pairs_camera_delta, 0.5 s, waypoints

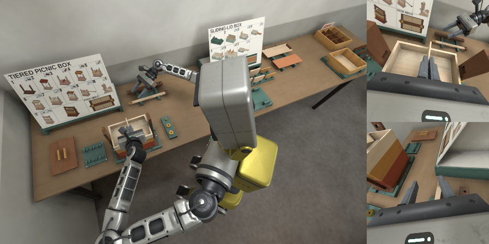R -275 -168 1035, -65 76 11, -70 -64 31, 52. L -260 32 847, -38 -47 80, 91 -32 24, 3. Base. Camera 958, 6 -49 -87

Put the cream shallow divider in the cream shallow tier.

R: position x=+0 y=+0 z=+0 | L: position x=-1 y=+6 z=+11 rotation rx=-4.4 ry=+1.4 rz=-1.1 grip=-3 | base forward=+0 left=+0 turn_left=+0.0
